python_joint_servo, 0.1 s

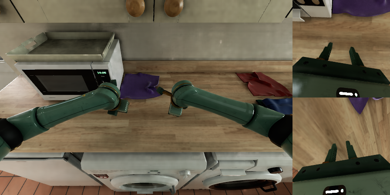R joints 61 32 -74 104 71 -101 24, 512 -131 988, 45 0 -89, 86 -27 43, 30. L joints 59 33 -72 108 70 -104 89, 500 133 988, 45 0 -89, -17 -98 -9, 55. Torso joints 425. Base. Head 0 46. Camera 120 0 1464, 70 0 -72, 0 -100 0
right.servo_j([1.072, 0.566, -1.284, 1.821, 1.231, -1.769, 0.421])
right.gripper.move(0.030)
left.servo_j([1.027, 0.581, -1.249, 1.879, 1.224, -1.821, 1.560])
left.gripper.move(0.055)
torso.move(0.425)
base.move(0.000, 0.000, 0.000)
head.move(0.001, 0.799)

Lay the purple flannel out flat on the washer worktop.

right.servo_j([1.098, 0.481, -1.298, 1.678, 1.168, -1.690, 0.239])
right.gripper.move(0.021)
left.servo_j([1.034, 0.513, -1.232, 1.746, 1.153, -1.745, 1.520])
left.gripper.move(0.051)
